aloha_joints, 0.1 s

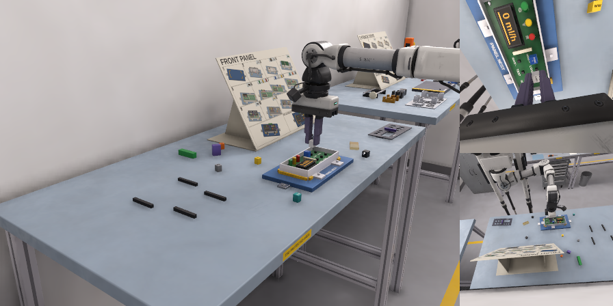R joints -102 98 88 107 82 90 86, 561 361 72, 0 1 -100, 100 -1 0, 13. Torso joints 610. Base. Camera 96 1350 416, 57 -75 -34, -80 -60 0
[-1.782, 1.714, 1.534, 1.866, 1.428, 1.565, 1.498, 0.12, 0.610, 0.000, 0.000, 0.000]

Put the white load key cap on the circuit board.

[-1.781, 1.699, 1.553, 1.872, 1.448, 1.550, 1.506, 0.00, 0.610, 0.000, 0.000, 0.000]
